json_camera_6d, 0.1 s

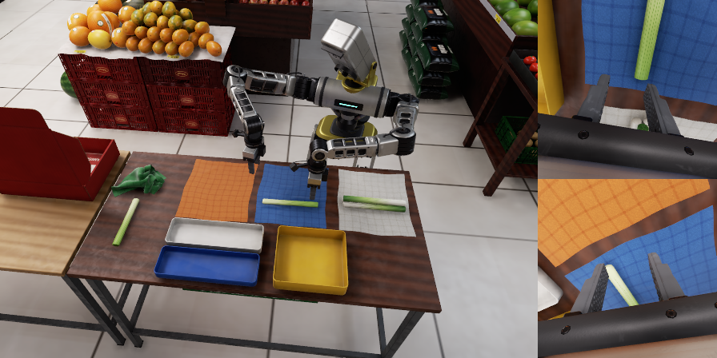R -58 -52 1463, 0 69 72, 34 -68 65, 50. L 171 50 1399, -1 72 69, 19 -68 71, 42. Base. Camera 1159, 0 -69 -72
{"right": {"position": [-0.058, -0.052, 1.463], "rotation": [-0.940, -0.245, 0.238, 0.341, -0.680, 0.649], "gripper": 0.050}, "left": {"position": [0.171, 0.050, 1.399], "rotation": [-0.982, -0.139, 0.130, 0.190, -0.676, 0.712], "gripper": 0.042}, "base": [0.000, 0.000, 0.000]}

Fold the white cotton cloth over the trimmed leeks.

{"right": {"position": [-0.024, -0.039, 1.452], "rotation": [-0.940, -0.244, 0.238, 0.341, -0.680, 0.650], "gripper": 0.050}, "left": {"position": [0.212, 0.058, 1.376], "rotation": [-0.974, -0.161, 0.156, 0.224, -0.690, 0.688], "gripper": 0.042}, "base": [0.000, 0.000, 0.000]}
